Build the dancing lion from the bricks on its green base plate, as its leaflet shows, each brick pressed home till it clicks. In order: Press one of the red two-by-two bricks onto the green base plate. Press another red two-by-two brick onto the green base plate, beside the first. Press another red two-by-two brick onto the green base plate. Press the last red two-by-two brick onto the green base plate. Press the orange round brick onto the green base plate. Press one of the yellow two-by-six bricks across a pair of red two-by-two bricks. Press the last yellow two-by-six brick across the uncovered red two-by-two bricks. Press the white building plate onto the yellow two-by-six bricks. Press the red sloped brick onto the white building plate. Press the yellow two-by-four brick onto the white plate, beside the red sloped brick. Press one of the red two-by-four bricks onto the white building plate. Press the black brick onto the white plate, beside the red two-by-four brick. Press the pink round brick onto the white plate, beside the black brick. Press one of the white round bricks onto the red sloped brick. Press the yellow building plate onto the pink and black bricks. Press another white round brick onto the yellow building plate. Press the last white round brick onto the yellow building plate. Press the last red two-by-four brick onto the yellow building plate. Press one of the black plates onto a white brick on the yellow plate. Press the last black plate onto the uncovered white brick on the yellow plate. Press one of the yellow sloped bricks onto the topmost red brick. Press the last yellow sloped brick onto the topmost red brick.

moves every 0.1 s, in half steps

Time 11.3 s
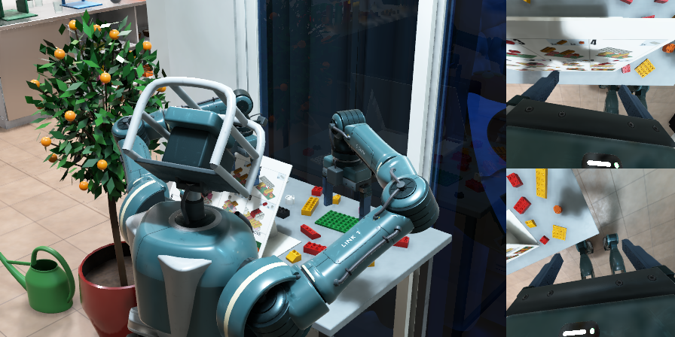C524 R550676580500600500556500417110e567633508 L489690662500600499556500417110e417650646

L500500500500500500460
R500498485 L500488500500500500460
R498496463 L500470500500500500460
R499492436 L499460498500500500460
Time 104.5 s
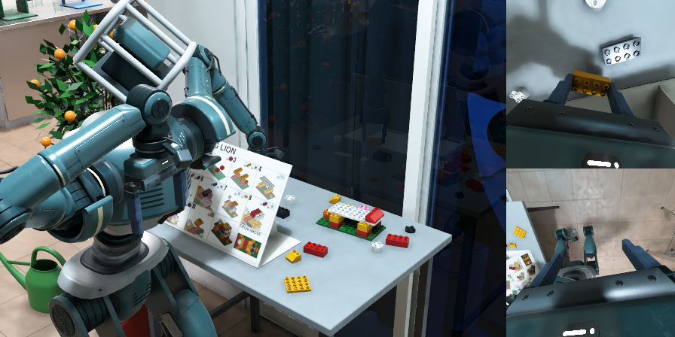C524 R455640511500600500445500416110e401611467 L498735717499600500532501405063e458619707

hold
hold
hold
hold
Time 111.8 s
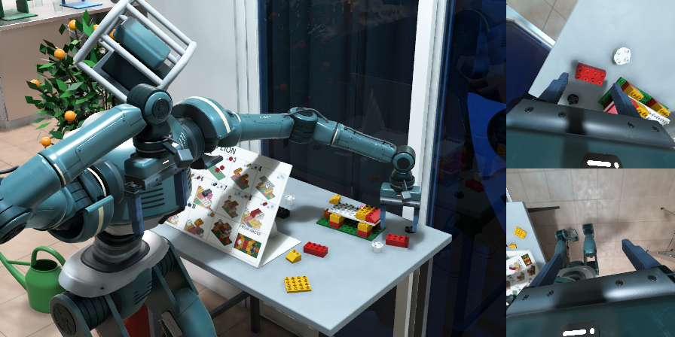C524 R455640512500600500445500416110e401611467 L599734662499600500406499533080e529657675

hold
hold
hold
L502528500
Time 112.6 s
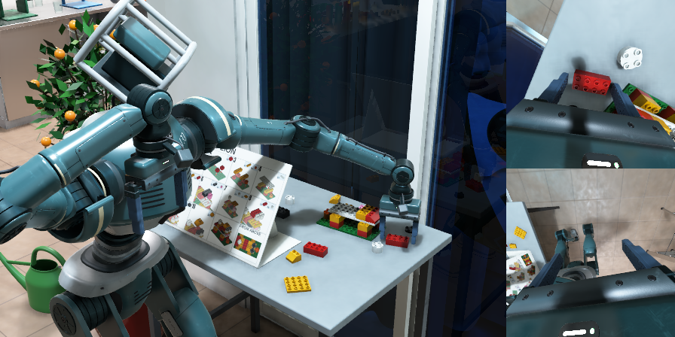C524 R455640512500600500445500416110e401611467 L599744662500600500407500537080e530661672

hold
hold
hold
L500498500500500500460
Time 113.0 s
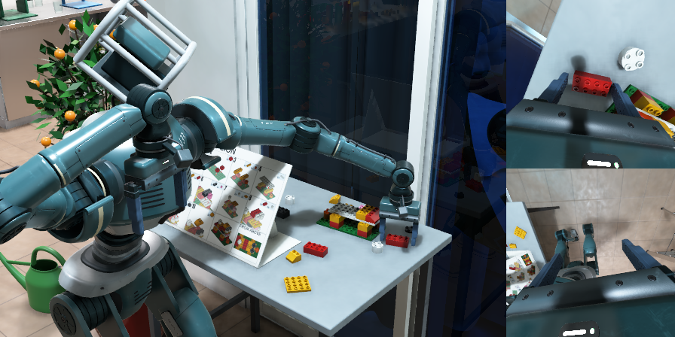C524 R455640512500600500445500416110e401611467 L599745662500600500407500537080e531662671

L500500500500500500460
L500500500500498500460
L500500500500498500460
L500500500500500500490
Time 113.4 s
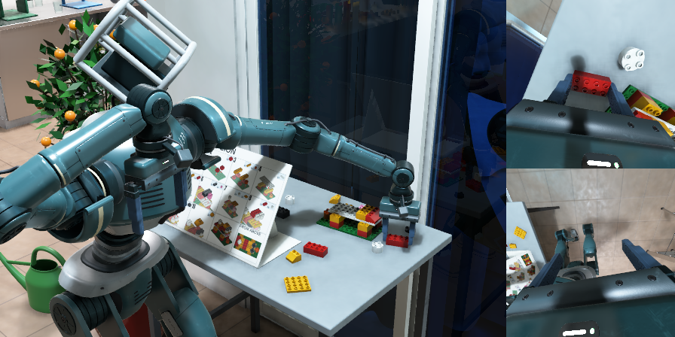C524 R455640512500600500445500416110e401611467 L599745662500600500407499536063e531662671

L500500500500500500490
L500496500500500500490
L500478500
L500456500500496500500
L498434504500476500500
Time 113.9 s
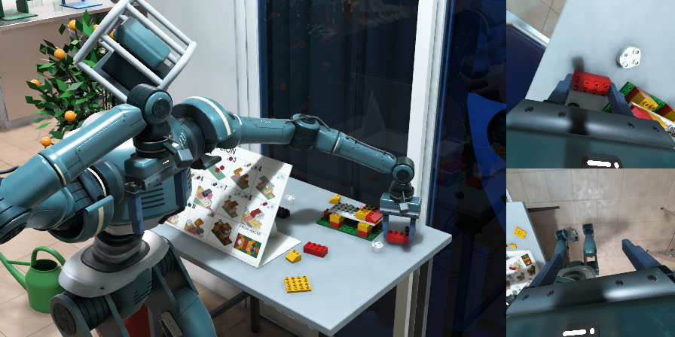C524 R455640512500600500445500416110e401611467 L599741662500600501406500535063e530660673

L492424506500454500500
L485420515498442500500
L475426523498440500500
L461440536500442500500
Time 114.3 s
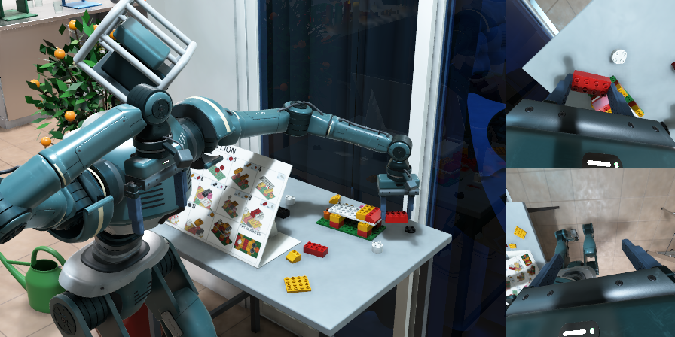C524 R455640512500600500445500416110e401611467 L597725665500600500400500498063e525652682

L452456544500442502500
L444474554498440502500
L440488556498440500500
L438500559500440500500
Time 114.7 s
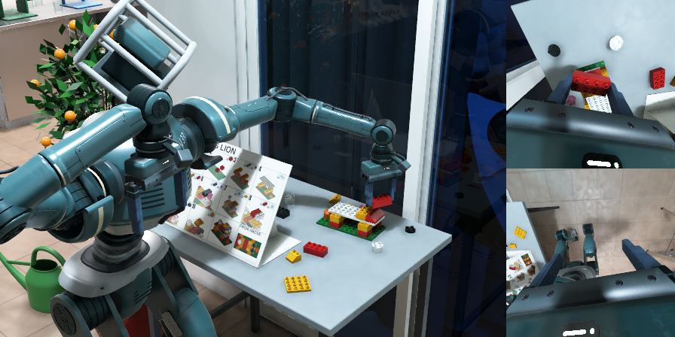C524 R455640512500600500445500416110e401611467 L586718676500600500410501457063e515645694

L438506557500442502500
L444516552498446502500
L456524544498452500500e463482524
L473528527500466500500e481496513
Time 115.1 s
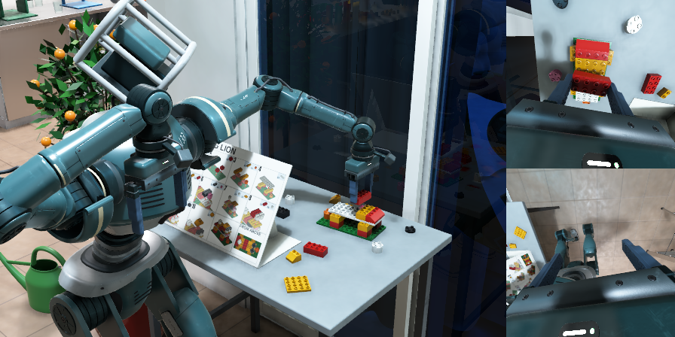C524 R455640512500600500445500416110e401611467 L575720685500600500430500428063e505639700

L488528510500482500500
L498520502
hold
hold
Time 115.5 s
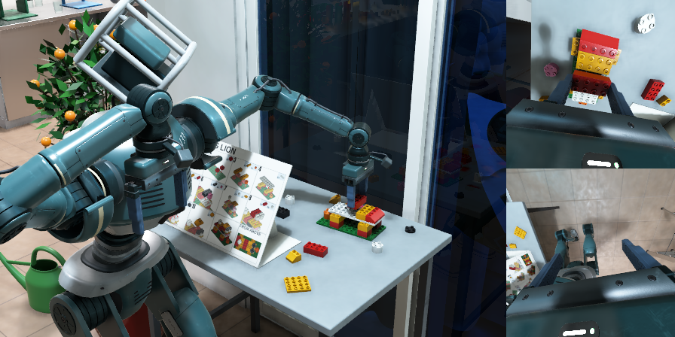C524 R455640512500600500445500416110e401611467 L573725688500600500440500420063e505640700

hold
L498502502
L496506502502500502500
L498512502
L500518500
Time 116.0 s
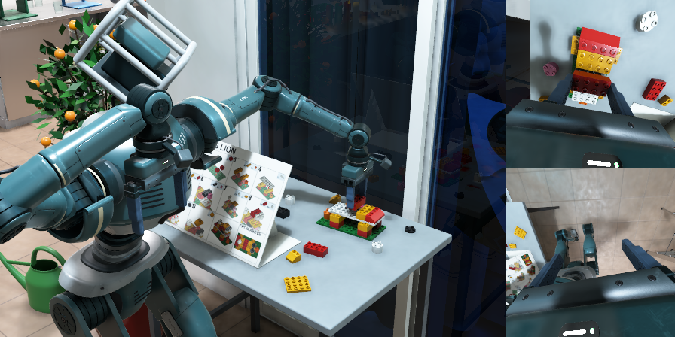C524 R455640512500600500445500416110e401611467 L572726688499600501439500420063e505640700

L502518500
L502514498
L502510498
L500510500
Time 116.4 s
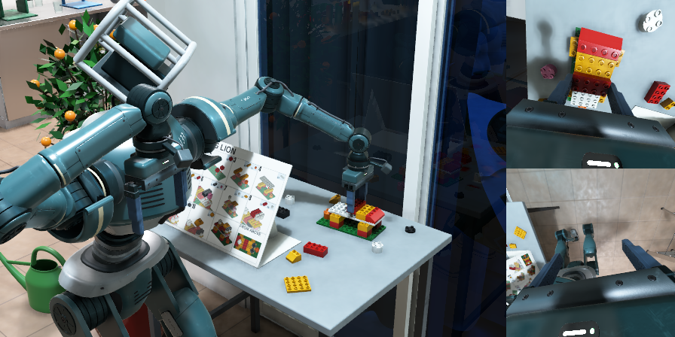C524 R455640512500600500445500416110e401611467 L572729688499600501440500420063e506641699

L500510500
L500512500
L500520500
L500526500
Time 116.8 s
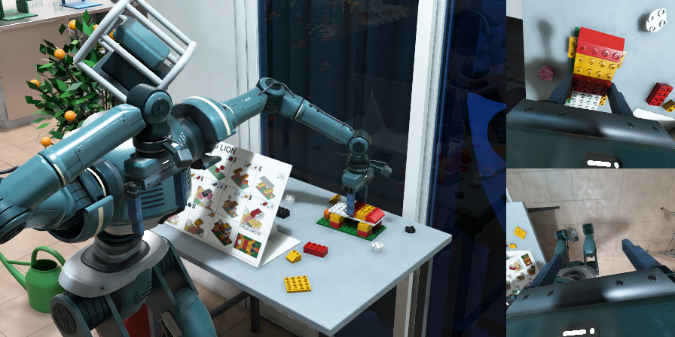C524 R455640512500600500445500416110e401610467 L572731688499600501440500420063e507642699

L500536500
L500542500
L500540500
L500536500
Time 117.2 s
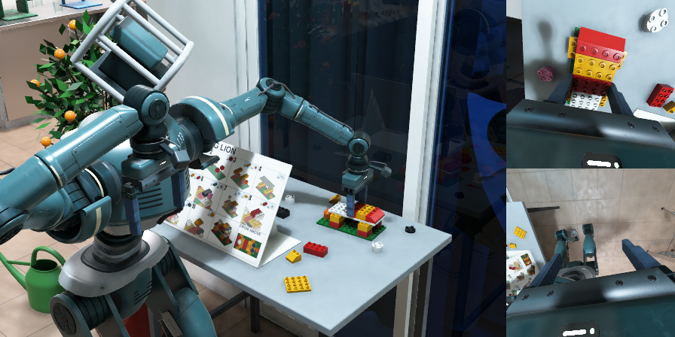C524 R454640511501600500445500416110e401610467 L572732688500600500440500420063e508642698

L500522500
L500506500
L500504500
hold
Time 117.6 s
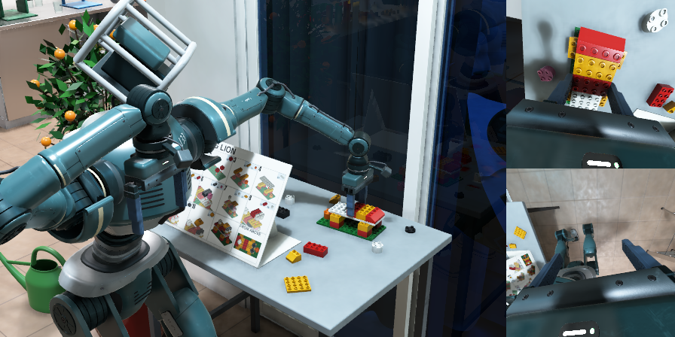C524 R455640512500600500445500416110e401611467 L572732688500600500440500420063e507642699

hold
hold
L500500500500500500517
hold
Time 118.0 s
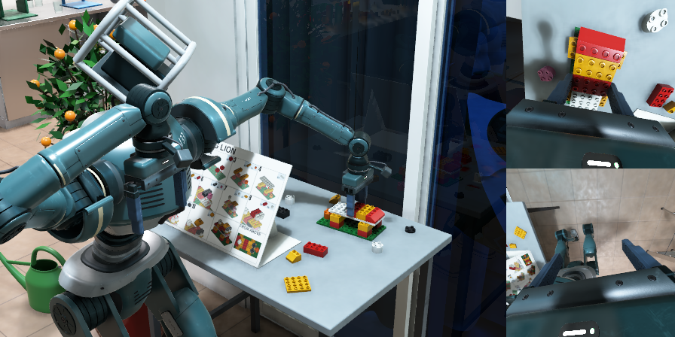C524 R455640512500600500445500416110e401611467 L572732688500600500440500420068e507642699

L500498500
L500496500
L500496500
L500494500
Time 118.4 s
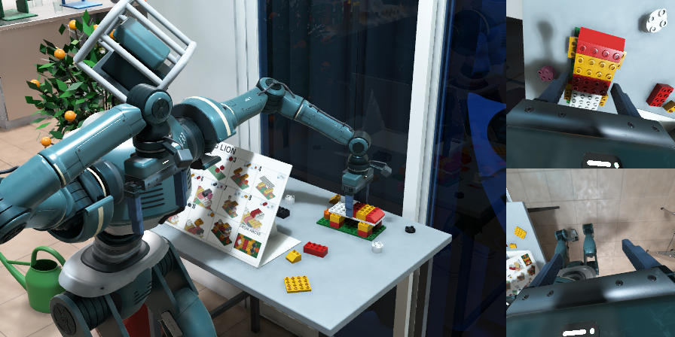C524 R455640512500600500445500416110e401611467 L572731688500600501440500420080e507642699

L498478500500496500500
L492462502500490500500
L463466516500470500500
L431482531500450500500
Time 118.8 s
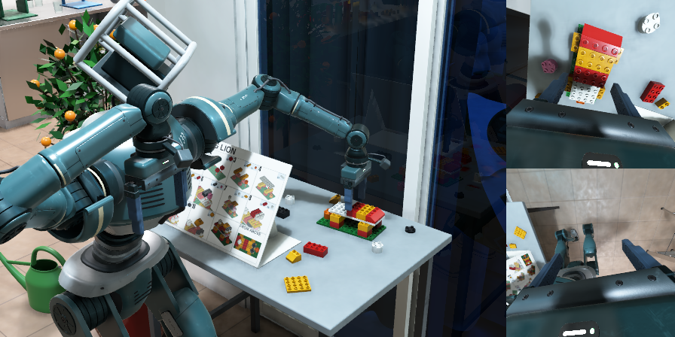C524 R455640512500600500445500416110e401611467 L569726689500600501448500415080e503638701

L413500538500438500500
L409512538498436500500e435464523
L409518538498434500500e437470519
L409520538498434500500
